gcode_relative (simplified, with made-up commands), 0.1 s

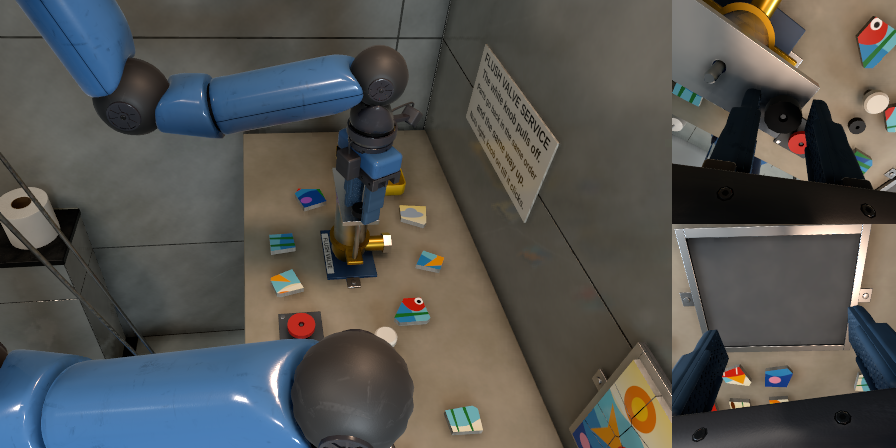R 328 -324 198, 0 0 -100, 0 100 0, 94. L 502 99 170, 0 0 -100, 27 -96 0, 37. Base. Camera 253 -473 722, 25 68 -69, 96 -29 6

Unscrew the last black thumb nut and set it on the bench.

T2 G91 G1 X0.3 Y-0.3 Z0.5 A0.1 B0.2 C-5.2 S15.5
